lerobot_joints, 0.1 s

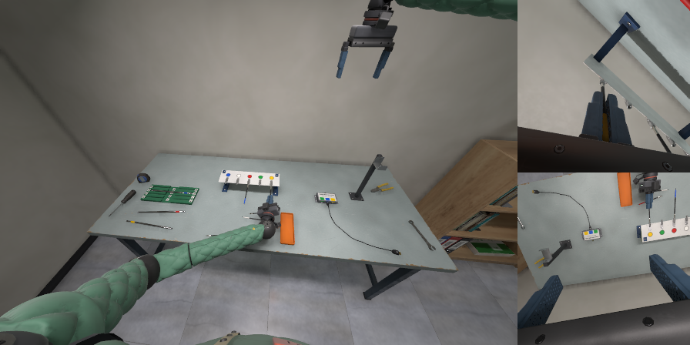R joints 124 47 -107 92 -67 97 -136, 800 -298 741, 0 0 -100, 0 100 0, 110. L joints 30 23 -71 94 -54 -58 124, 784 -36 119, 99 -10 -8, 5 87 -49, 5. Torso joints 914. Camera 149 0 880, 74 3 -67, 4 -100 0
{"right_j1.pos": 124.1, "right_j2.pos": 46.5, "right_j3.pos": -107.0, "right_j4.pos": 92.3, "right_j5.pos": -67.1, "right_j6.pos": 97.3, "right_j7.pos": -136.2, "right_grip.pos": 100, "left_j1.pos": 29.5, "left_j2.pos": 22.9, "left_j3.pos": -70.9, "left_j4.pos": 93.5, "left_j5.pos": -53.9, "left_j6.pos": -57.9, "left_j7.pos": 124.2, "left_grip.pos": 5, "t1.pos": 914.3}

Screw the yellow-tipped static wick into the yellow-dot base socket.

{"right_j1.pos": 124.1, "right_j2.pos": 46.6, "right_j3.pos": -107.0, "right_j4.pos": 92.4, "right_j5.pos": -67.1, "right_j6.pos": 97.3, "right_j7.pos": -136.1, "right_grip.pos": 100, "left_j1.pos": 34.0, "left_j2.pos": 23.3, "left_j3.pos": -77.0, "left_j4.pos": 93.4, "left_j5.pos": -50.1, "left_j6.pos": -64.4, "left_j7.pos": 95.7, "left_grip.pos": 0, "t1.pos": 914.4}
